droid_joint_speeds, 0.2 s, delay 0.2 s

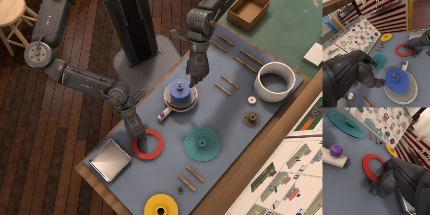R joints 74 48 -93 92 38 -52 67, 624 -230 867, 10 0 -100, 99 -5 10, 7, tips 14 24 91, 15 51 92, 6 37 56, -8 34 51, -18 34 46. L joints 91 29 -86 93 70 -60 57, 586 0 1039, -7 -25 -97, -95 30 -1, 26, tips 13 -13 104, 13 -65 105, 5 -37 62, -8 -34 56, -18 -33 50. Torso joints 715. Base. Camera 983 -206 1904, -37 8 -92, 45 89 -11

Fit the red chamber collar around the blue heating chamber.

[0.01, 0.00, 0.01, 0.00, 0.01, -0.01, -0.01, 1.00, 0.000, 0.000, 0.000, 0.000, 0.000, 0.000, 0.000, 0.003, -0.006, -0.002, 0.004, -0.005, -0.002, -0.001, -0.005, 0.00, 0.00, 0.00, 0.00, 0.00, 0.00, 0.00, 0.68, 0.000, 0.000, 0.000, 0.000, 0.000, 0.000, 0.000, 0.000, 0.000, 0.000, 0.000, 0.000, 0.000, 0.000, 0.000, 0.000, 0.000, 0.000, 0.00]
